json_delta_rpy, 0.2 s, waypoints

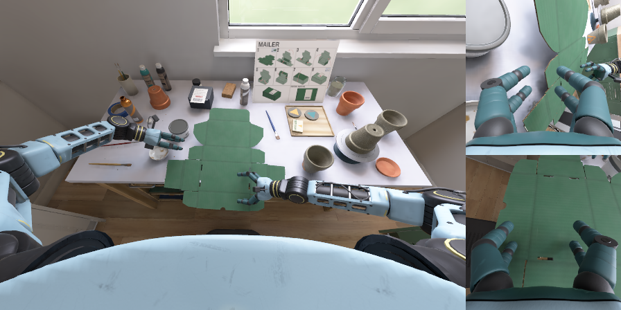R 329 -37 774, 23 77 -60, 93 1 36, 89, tips 19 -53 131, 19 53 131, -19 53 131, -19 -54 131. L 504 246 829, 10 -79 -61, -43 -58 69, 39, tips 19 27 131, 19 -28 131, -19 -28 131, -19 27 131. Base. Head 1 59. Camera 120 1 1394, 51 1 -86, 1 -100 0

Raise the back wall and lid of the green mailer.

{"right": {"position": {"x": -1.6, "y": -0.7, "z": -3.5}, "rotation": {"roll": 0.0, "pitch": -6.2, "yaw": -0.5}, "thumb": {"thumb_x": 0.0, "thumb_y": -0.2, "thumb_z": 0.0}, "index": {"index_x": 0.0, "index_y": 0.1, "index_z": -0.2}, "middle": {"middle_x": 0.0, "middle_y": 0.0, "middle_z": -0.1}, "ring": {"ring_x": 0.0, "ring_y": 1.1, "ring_z": 1.0}}, "left": {"position": {"x": 3.5, "y": 2.0, "z": -0.6}, "rotation": {"roll": -1.7, "pitch": 0.1, "yaw": 0.5}, "thumb": {"thumb_x": 0.0, "thumb_y": -0.1, "thumb_z": 0.4}, "index": {"index_x": 0.0, "index_y": -0.3, "index_z": 0.1}, "middle": {"middle_x": 0.0, "middle_y": 0.2, "middle_z": 0.0}, "ring": {"ring_x": 0.0, "ring_y": 0.3, "ring_z": 0.1}}, "base": {"forward": 0.0, "left": 0.1, "turn_left": 0.0}}
